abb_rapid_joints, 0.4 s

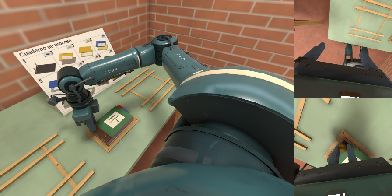R joints 86 46 -94 111 -95 85 -166, 420 -175 55, -1 0 -100, 78 -62 -1, 24. L joints -9 121 41 120 -48 98 -133, 304 284 322, 0 0 -100, 0 -100 0, 110. Torso joints 354. Base. Head -54 43. Camera 78 -67 467, 43 -59 -68, -81 -59 0
T_ROB_R: MoveAbsJ [86.3,46.2,-94.0,111.2,-94.5,84.6,-166.2], vmax, fine, tool0;
T_ROB_R: g_MoveTo 24.0;
T_ROB_L: MoveAbsJ [-8.6,120.8,41.3,119.7,-48.0,98.0,-133.5], vmax, fine, tool0;
T_ROB_L: g_MoveTo 110.0;
Set_torso [353.7];
Set_base [0.0,0.0,0.0];
Set_head [-53.7,43.0];

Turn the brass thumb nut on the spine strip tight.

T_ROB_R: MoveAbsJ [86.0,46.1,-93.6,110.9,-94.4,85.1,-122.4], vmax, fine, tool0;
T_ROB_R: g_MoveTo 14.0;
T_ROB_L: MoveAbsJ [-8.5,121.0,41.4,119.4,-47.8,98.1,-133.6], vmax, fine, tool0;
Set_torso [352.2];
